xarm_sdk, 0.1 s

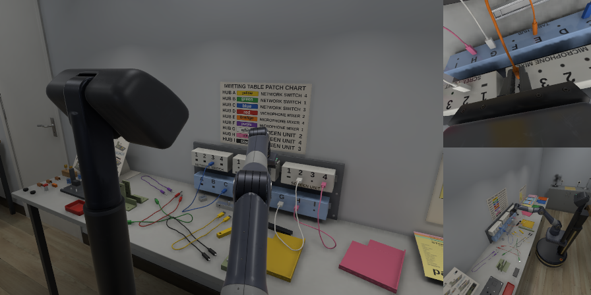R 754 177 199, 51 -1 -86, 1 100 0, 12. Base. Camera -265 -133 640, 85 44 -29, 46 -89 -1
arm.set_servo_cartesian([754.5, 176.6, 198.5, -179.8, 30.7, 179.4])
arm.set_gripper_position(93)
base.move(0.0, 0.0, 0.0)

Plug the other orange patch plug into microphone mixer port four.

arm.set_servo_cartesian([756.1, 176.5, 198.6, -179.8, 30.7, 179.4])
arm.set_gripper_position(217)
base.move(-0.2, 0.0, 0.0)
